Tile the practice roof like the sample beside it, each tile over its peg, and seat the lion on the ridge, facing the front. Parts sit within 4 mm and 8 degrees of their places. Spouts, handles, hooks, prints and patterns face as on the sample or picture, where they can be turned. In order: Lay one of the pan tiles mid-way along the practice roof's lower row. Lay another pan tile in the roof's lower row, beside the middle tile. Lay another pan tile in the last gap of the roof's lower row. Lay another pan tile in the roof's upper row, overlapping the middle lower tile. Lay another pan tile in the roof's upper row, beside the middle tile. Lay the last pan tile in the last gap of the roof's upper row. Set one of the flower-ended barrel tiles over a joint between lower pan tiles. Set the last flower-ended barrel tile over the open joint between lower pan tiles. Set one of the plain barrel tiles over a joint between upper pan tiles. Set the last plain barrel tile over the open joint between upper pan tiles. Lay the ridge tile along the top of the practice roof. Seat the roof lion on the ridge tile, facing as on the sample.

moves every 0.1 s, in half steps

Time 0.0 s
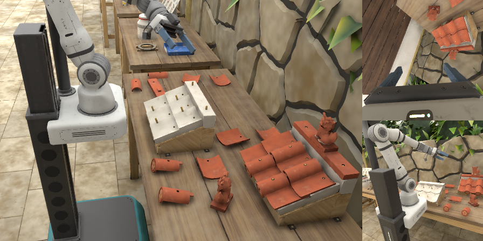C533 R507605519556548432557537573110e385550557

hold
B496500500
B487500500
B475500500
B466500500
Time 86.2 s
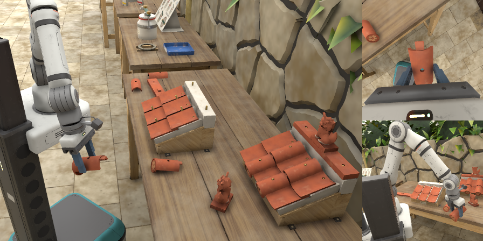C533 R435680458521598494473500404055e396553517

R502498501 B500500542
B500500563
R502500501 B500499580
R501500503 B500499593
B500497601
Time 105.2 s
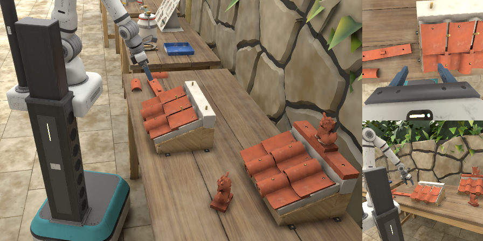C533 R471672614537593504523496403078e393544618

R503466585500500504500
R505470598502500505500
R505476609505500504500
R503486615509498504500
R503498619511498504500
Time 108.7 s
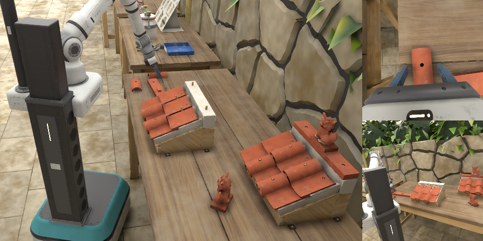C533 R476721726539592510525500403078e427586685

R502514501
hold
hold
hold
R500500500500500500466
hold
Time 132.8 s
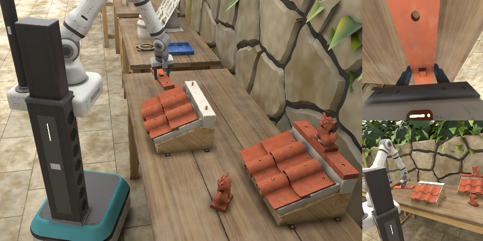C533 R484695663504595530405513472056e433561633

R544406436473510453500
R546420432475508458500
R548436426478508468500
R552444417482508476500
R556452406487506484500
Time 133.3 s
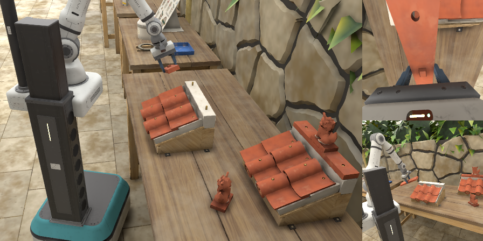C533 R495676645536593509411537474056e416551628

R560458395490506492500
R561468388494506500500
R559476388500504506500
R554484394510500519500
R548488405520498531500
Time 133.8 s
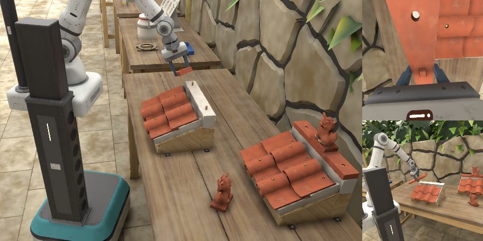C533 R510669618533594506409533476056e421553618

R541492417526498538500
R535492426530498538500
R533490431531498536500
R533488431530498533500
R535488428522498526500
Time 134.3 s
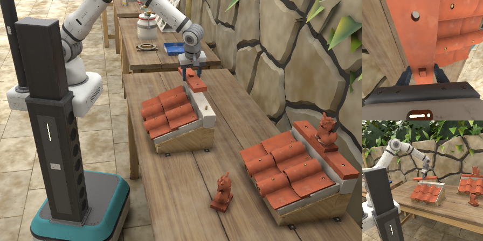C533 R520667599500595532403507478056e441568602

R535490426516498519500
R532504435509500510500
R528520451
R516526474
R506522490500500500500
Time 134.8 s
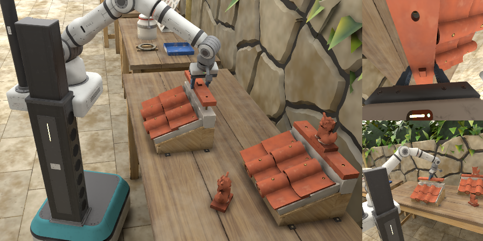C533 R527671585491591540402500478056e452582592

R499510497
R498502499
hold
hold
hold
hold
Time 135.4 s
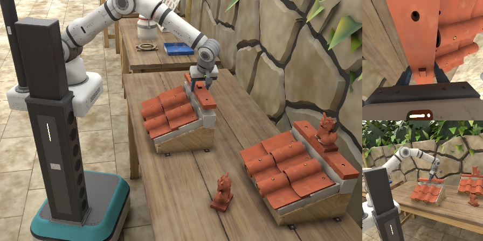C533 R527673585491591540402500478056e452583591

R499498502
R501502503
R503506503502500501500
R503506503
R501506503
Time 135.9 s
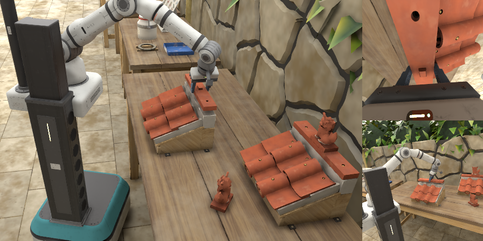C533 R528675586491591540402500478056e453584591

R499506502
R498508499
R498508499
R500508500
R500506500
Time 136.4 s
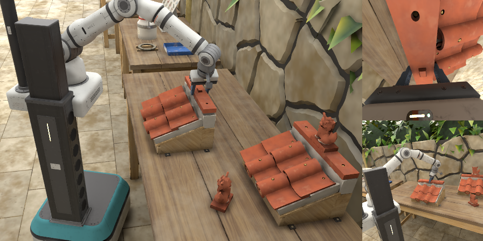C533 R528677586491591540402500478056e454585591

R500508500
R498508499
R498506499
R498502499
hold
hold
R500496500
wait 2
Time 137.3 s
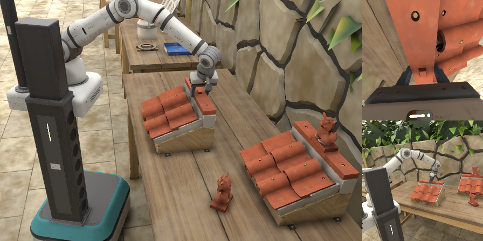C533 R528680586491591540402500478056e455586591

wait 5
R500500500500500500510
hold
hold
hold
R498496499
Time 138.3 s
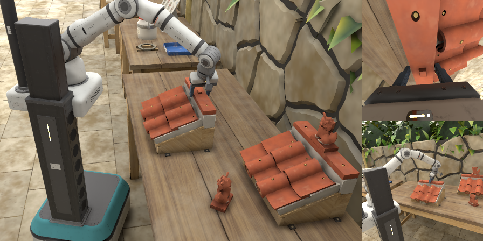C533 R528680586491591540402500478066e455586591

R497474501
R499450502
R502432501
R500430500
R500436500
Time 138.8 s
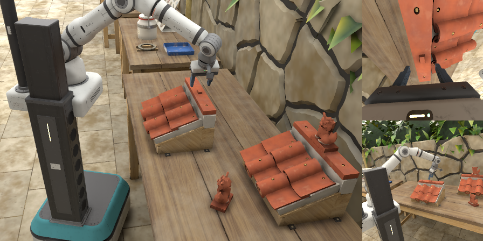C533 R528666586491591540402500478066e452582592

R500446500
R500460500
R500472500
hold
hold
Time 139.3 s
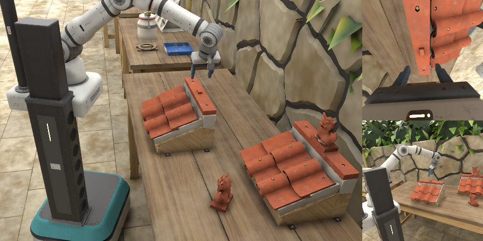C533 R528658586491591540402500478066e450579593

hold
hold
B496500500
R500498500 B489500500
B481500500
B473500500
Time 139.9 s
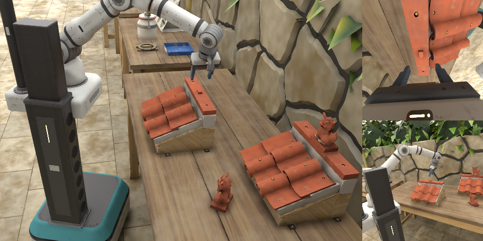C533 R527658582491591540402500478066e449579589

B466500500
B461500500
B456500500
B452500500
B450500500
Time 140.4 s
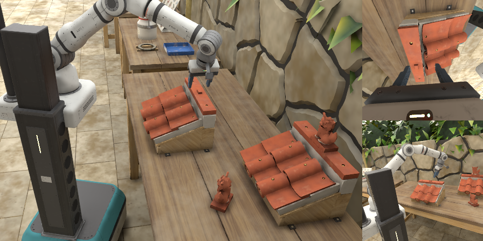C533 R525658564491591540402500478066e446579568

B450500500
R499500502 B451500500
B453500500
B456500500
B461500500
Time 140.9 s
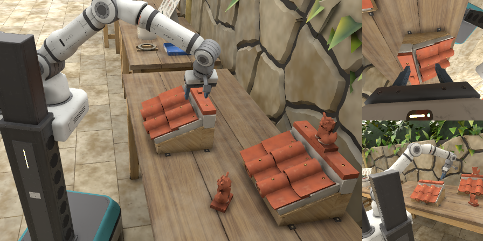C533 R521658537491591540402500478066e443579544

B468500500
B475500500
B483500500
B491500500
B497500497
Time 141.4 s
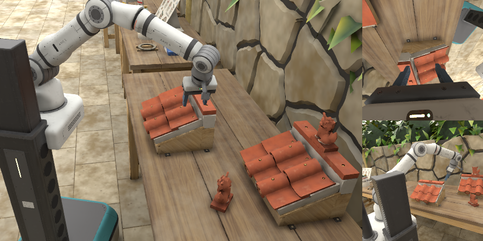C533 R519658525491591540402500478066e441579533

B500500489
B500500476
R499500497 B500500460
R500500496 B501500445
B502501432
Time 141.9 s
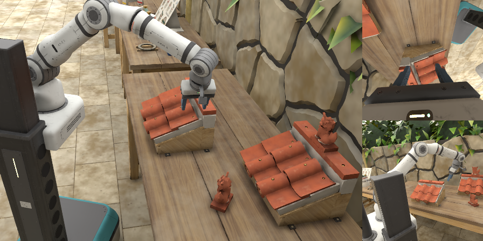C533 R518658515493591541401500484066e440579528

R501500498 B501501421
R499500497500502500500 B501502410
B501502400
B502503392
B500505386
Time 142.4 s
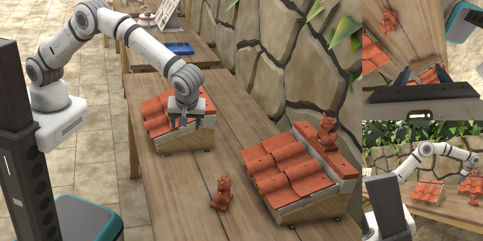C533 R509658483503591541400500507066e436579511

R496498499 B500506381
B502506375
B502509377
B500512385
B503511388
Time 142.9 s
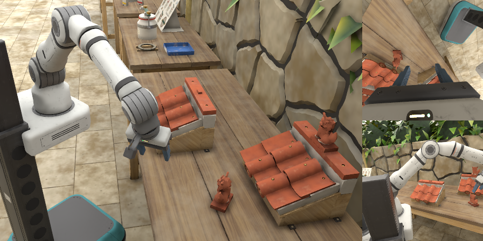C533 R485657443515591539406500535066e424579491

B503513393
B502517408
B502517418
R502500501 B504517427
B503521443
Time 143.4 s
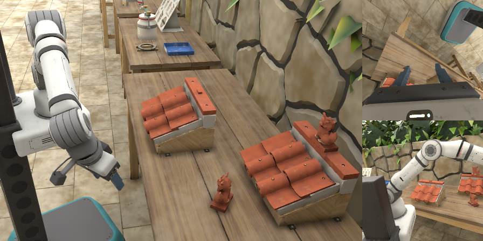C533 R461658417523591534417500555066e411579477

R497498503 B503522459
R501498503 B504522472
hold
R501500503500498500500
hold
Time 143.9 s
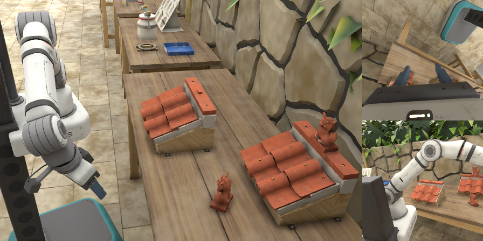C533 R451658410525591533421500561066e407579474

R504500501
hold
hold
hold
hold
